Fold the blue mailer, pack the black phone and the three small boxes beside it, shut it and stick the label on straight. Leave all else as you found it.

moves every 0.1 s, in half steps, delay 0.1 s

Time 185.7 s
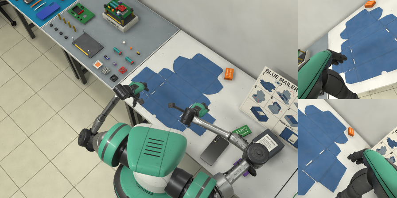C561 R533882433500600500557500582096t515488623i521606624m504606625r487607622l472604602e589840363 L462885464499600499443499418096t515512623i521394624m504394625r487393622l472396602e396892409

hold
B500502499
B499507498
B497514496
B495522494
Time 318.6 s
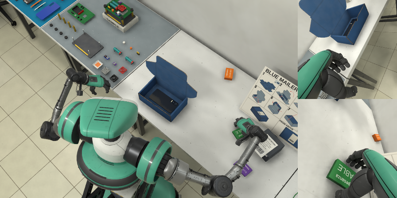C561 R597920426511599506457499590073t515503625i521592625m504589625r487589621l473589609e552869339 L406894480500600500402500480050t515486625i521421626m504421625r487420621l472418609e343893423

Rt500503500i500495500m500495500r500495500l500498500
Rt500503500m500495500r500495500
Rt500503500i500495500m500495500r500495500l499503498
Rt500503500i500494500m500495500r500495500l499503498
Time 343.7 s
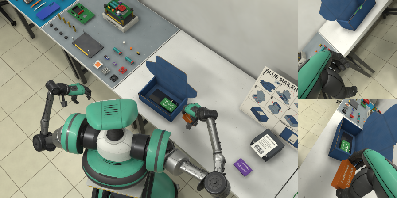C561 R527892434500600500442500581066t515506624i521587626m504587626r487587622l473584609e546839333 L381894469500600500410500456050t515486625i521421626m504421625r487420621l472418609e330907414

R500500500e511466505 L500498500e507476469
Re513466506 Le509476466
Re515462507 Le510472464
R500500500e515460507 Le511470462
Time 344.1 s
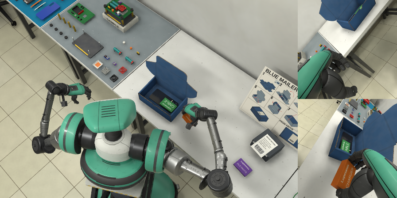C561 R527892434500600500442500581066t515506624i521587626m504587626r487587622l473584609e548834334 L381894469500600500410500456050t515486625i521421626m504421625r487420621l472418609e331904409

Re515460507 Le511468462
Re515464507 L500500500e510466464
Re512468507 L500498500e507468469
R500498500e510472506 Le507472474
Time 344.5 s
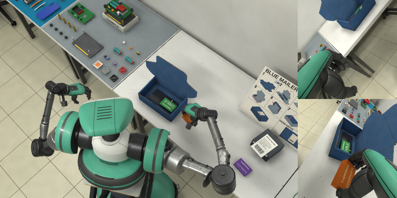C561 R527892434500600500442500581066t515506624i521587626m504587626r487587622l473584609e551826335 L381894469500600500410500456050t515486625i521421626m504421625r487420621l472418609e333897401

Re507478504 Le505478480
Re505484503 L500498500e504482486
R499498497 Le502490492
L500498500
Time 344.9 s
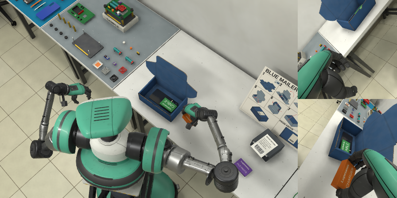C561 R527892434500600500442500581066t515506624i521587626m504587626r487587622l473584609e553821336 L381894469500600500410500456050t515486625i521421626m504421625r487420621l472418609e334892397

R500498500
hold
hold
hold
hold
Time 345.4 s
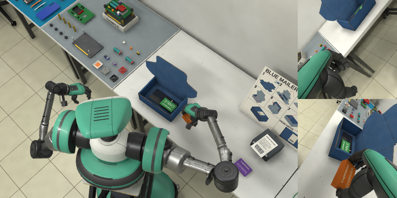C561 R527892434500600500442500581066t515506624i521587626m504587626r487587622l473584609e553821336 L381894469500600500410500456050t515486625i521421626m504421625r487420621l472418609e334892397

B501503494
B503507481
B505513466
B507519452
B509524440
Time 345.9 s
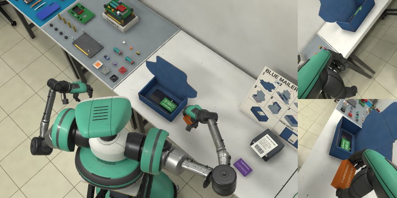C561 R528892431500600500446500584066t515506624i521587626m504587626r487587622l473584609e549821332 L384894473500600500408500461050t515486625i521421626m504421625r487420621l472418609e333892403

Rt502532496i500485499 B511527430
B512529424
B512530421
B512530422
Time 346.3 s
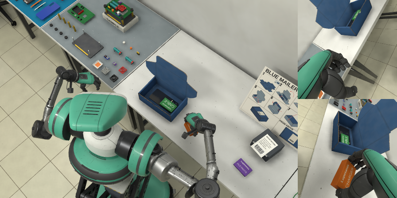C561 R527892419500600500462500593066t516506625i521587626m504587626r487586622l473584609e531821318 L394894487500600500402500478050t515486625i521421626m504421625r487420621l472418609e332892428

B512528426
B511526434
B509521444
Rt499532495 B506517457
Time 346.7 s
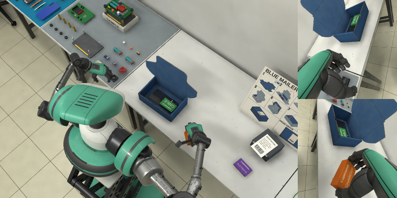C561 R526892407500600500482500598066t516506625i521587626m504587626r487586622l473584609e508821307 L409894501500600500400500499050t515486625i521421626m504421625r487420621l472418609e336892455

B504511471
hold
hold
L501498498
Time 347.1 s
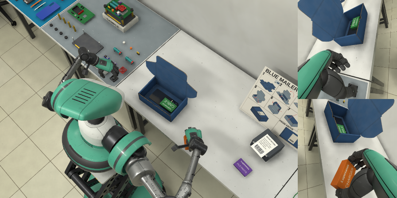C561 R524892402500600500491500600066t516506624i521587626m504587626r487586622l473584609e498821304 L416894505500600500400500508050t515486625i521421626m504421625r487420621l472418609e340892466

hold
hold
hold
R490502548498504492500
